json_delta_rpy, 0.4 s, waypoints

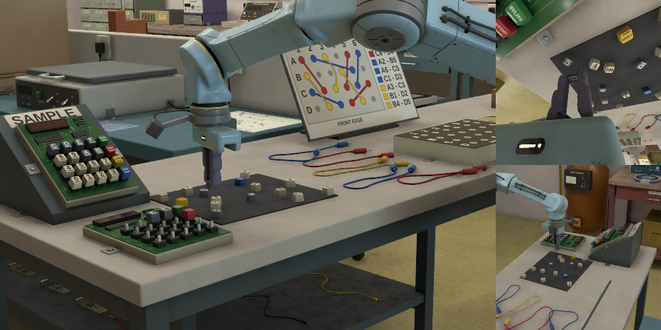R 467 -479 932, 1 0 -100, -28 -96 0, 14. Camera 1334 548 1259, -66 -71 -23, -73 68 -2

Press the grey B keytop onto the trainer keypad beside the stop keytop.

{"arm": {"position": {"x": 95.9, "y": 36.5, "z": 1.4}, "rotation": {"roll": 0.0, "pitch": 0.2, "yaw": 12.8}, "grip": 0.00}}
